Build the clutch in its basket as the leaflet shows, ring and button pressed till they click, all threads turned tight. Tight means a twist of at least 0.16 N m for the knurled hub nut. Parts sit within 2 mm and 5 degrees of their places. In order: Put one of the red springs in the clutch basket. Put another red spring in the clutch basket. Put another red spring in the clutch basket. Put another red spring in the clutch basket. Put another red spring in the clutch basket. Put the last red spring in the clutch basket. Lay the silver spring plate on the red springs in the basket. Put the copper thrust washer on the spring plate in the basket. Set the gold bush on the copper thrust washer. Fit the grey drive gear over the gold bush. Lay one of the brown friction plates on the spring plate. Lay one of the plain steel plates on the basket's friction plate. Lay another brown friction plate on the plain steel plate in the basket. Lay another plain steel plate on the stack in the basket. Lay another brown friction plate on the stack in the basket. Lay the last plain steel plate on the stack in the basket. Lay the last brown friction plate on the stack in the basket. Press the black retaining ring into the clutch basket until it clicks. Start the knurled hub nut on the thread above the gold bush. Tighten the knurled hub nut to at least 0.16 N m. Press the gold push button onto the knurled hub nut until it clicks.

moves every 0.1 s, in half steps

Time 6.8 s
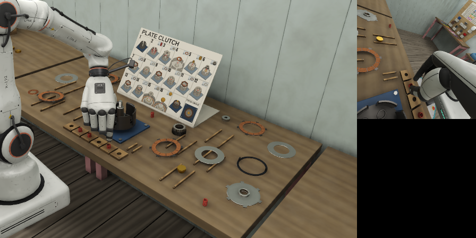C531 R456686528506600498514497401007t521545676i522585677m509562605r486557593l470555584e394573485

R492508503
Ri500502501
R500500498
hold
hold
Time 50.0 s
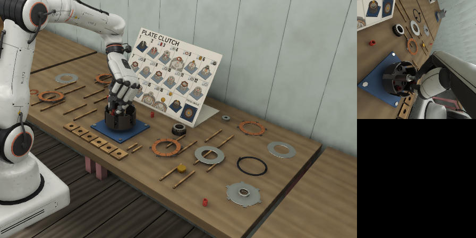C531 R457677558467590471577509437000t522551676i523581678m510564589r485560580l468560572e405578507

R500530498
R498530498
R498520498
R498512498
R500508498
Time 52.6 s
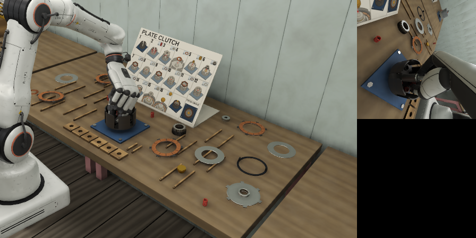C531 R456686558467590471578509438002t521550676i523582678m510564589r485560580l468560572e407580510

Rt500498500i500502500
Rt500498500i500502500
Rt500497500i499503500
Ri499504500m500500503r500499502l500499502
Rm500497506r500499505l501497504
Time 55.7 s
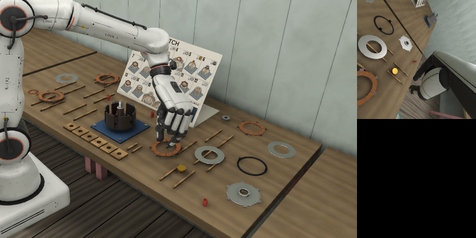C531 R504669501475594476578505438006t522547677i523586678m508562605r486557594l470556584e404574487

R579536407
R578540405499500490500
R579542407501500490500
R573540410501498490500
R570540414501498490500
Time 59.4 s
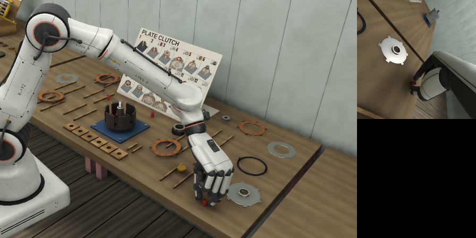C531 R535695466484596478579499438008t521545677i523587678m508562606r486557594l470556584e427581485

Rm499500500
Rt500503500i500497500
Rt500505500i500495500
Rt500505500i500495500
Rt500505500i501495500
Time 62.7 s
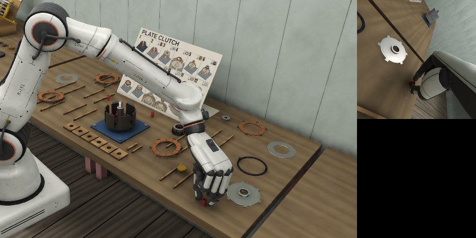C531 R535694466484596478579499438003t522548677i524584679m508562605r486557594l470555585e427581485

Rt500504500i501496500
Rt500502499i500497499
Rt500505498i500493498m500500498r500500498l501500498
Rt501508497i501490497m501499495r500500496l501501496
Rt501510497i501490497r500500496
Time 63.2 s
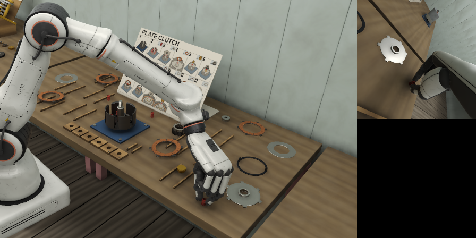C531 R535694466484596478578499438000t522550676i524581678m508562603r486557591l470556582e427581485

Rm501500495r500500496l501501496
Ri500491497m501500495r500500496l501501496
Rr500500496
Rm500500496r500501496l500501497
Rm500500496r500501496l500501497
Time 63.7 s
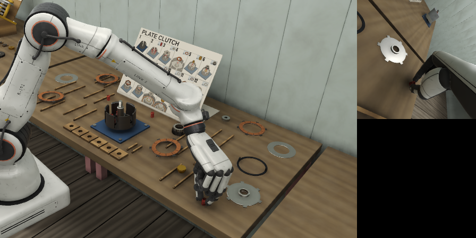C531 R535694466484596478578499438000t522550676i523580678m509562596r486558585l470558577e427581485

R498494500
R498490500t500509498m500500496r500501496l500501497
R498480500
R495470505500498500500m500501496r499502498l500501498
R479464525500492502500
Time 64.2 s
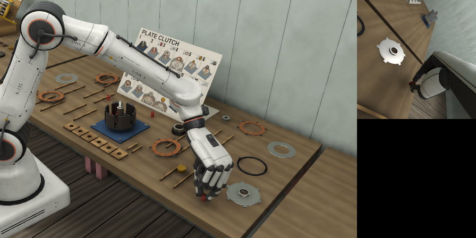C531 R534689467484596477579499439000t521551676i523581678m509563591r486559581l469559573e425580485

R458460552499484504500m500501498r499502499
R441454574497476504500
R431450588499472504500
R427450592499472506500
R423450595497470506500
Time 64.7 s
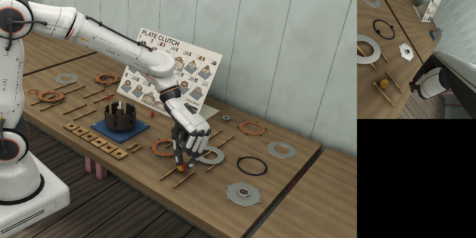C531 R517677488488595471592500460000t521551676i523580678m509564590r485560580l469559573e405574485

R425456594497470506500
R422460599499470508500
R422466599499470508500
R420472601497468508500
R420482601497468508500
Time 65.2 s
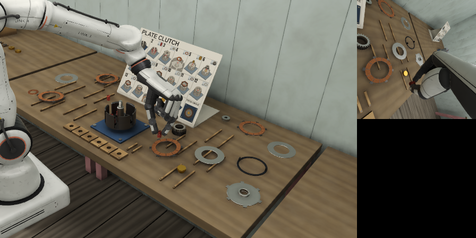C531 R497667515494593463599502489000t521551676i523580678m509564590r485560580l469559573e389573479

R420490601497468508500
R420498601497468508500
R418502601497468508500
R416508602497468506500
R420514599497468506500
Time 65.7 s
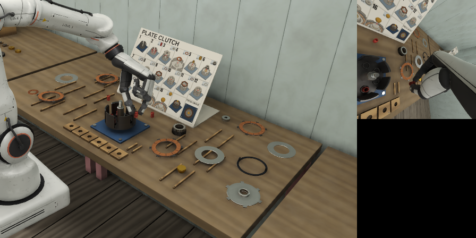C531 R475667542503590458598505519000t521551676i523580678m509564590r485560580l469559573e388573476

R423524595497470506500
R432530583499474506500
R458540552501484504500
R481544523502492504500
R495532505
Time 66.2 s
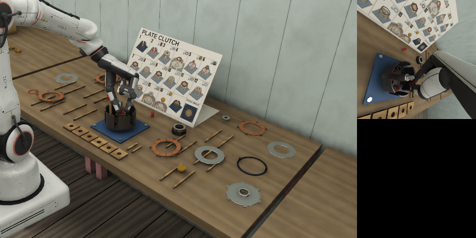C531 R463676557509589456593508535000t521551676i523580678m509564590r485560580l469559573e392573482

hold
R502500500
hold
hold
R500500498
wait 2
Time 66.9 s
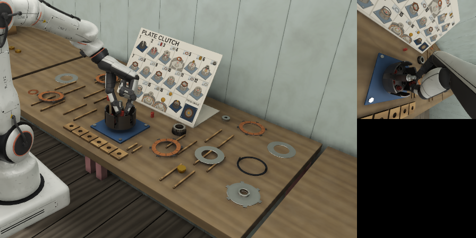C531 R464677557508590457593509535000t521551676i523580678m509564590r485560580l469559573e392573482

R502500498t499509497r500501499l500500499
hold
R502500498
hold
hold
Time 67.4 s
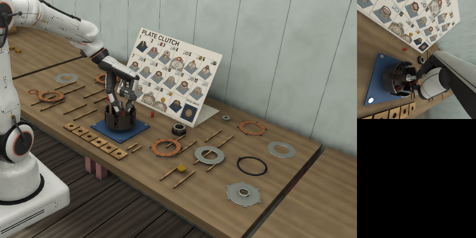C531 R464677557508590457593509535000t520551676i523581678m509564590r486561579l468559572e392573482

R502516498
R503530496
R503532496
R499522496
R500512498
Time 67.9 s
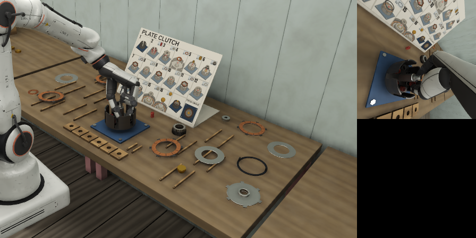C531 R464683557508590457593509535000t520551676i523581678m509564590r486561579l468559572e393573485

R500506498
R500504500
R500504502
R501502504
R500502502
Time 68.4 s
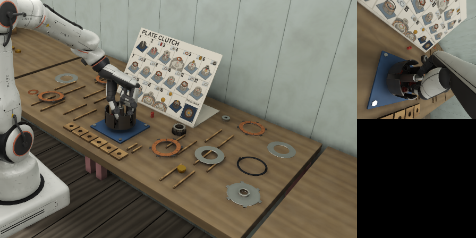C531 R464685557508590457593509535000t520551676i523581678m509564590r486561579l468559572e394573486

R502500500
R506500497t502508498
R506500497
hold
R500502500
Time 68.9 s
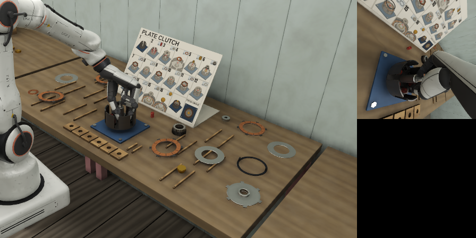C531 R465685557508590457593509535000t520550676i523580678m509564590r486561579l468559572e394573486

R496502501
R498502498
R499502496
hold
hold
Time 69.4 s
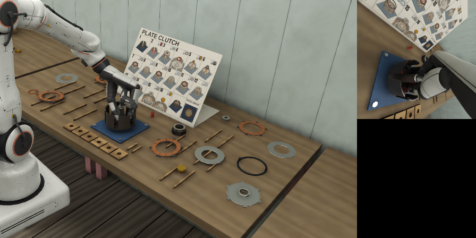C531 R465686557508590457593509535000t521550676i523580678m509564590r486561579l468559572e394573486

hold
R499500496
R499500494500498500500t500507498i501493498
Rt500502499i500498499
R499500496t500499500i500501500
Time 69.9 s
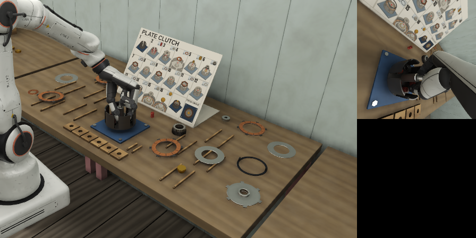C531 R464686557508590457593509536001t521550676i523581678m509564590r486561579l468559572e394573486

Rt500499500i500501500
Rt500498500i500502500
Rt500497500i500502500
Rt500496500i499504500
Rt500496500i499504500
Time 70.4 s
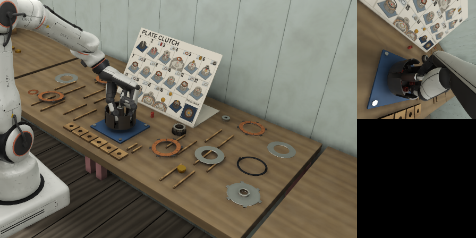C531 R464686557508590457593509536005t521547676i523582678m509564589r486561579l468559572e394573486

Rt500498500i499505500
Rt500501500
Rt500501500i499506501
hold
Ri499506501
Ri499507501
Ri498507501
Ri498508502
